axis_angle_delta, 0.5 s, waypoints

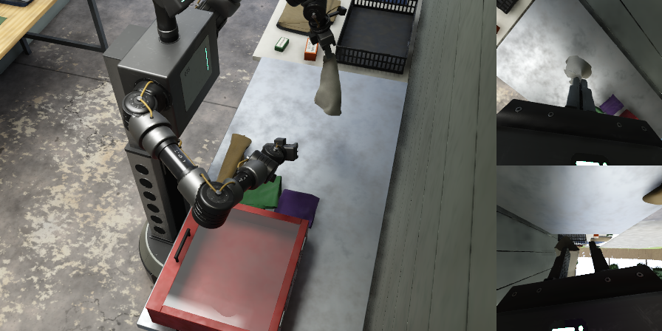R 463 3 189, 6 84 -53, -97 -7 -22, 37. L 514 252 419, 25 18 -95, 58 -82 0, 2. Base. Camera 798 -1168 1545, -25 59 -77, 93 36 -3

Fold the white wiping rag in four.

right position: 0.7 1.8 0.1; rotation: 0.72 0.32 -0.61 8.0
left position: 0.2 -0.8 0.0; rotation: 0.00 -0.01 1.00 20.9; gripper: 0.0
base: 0.0 0.0 0.0
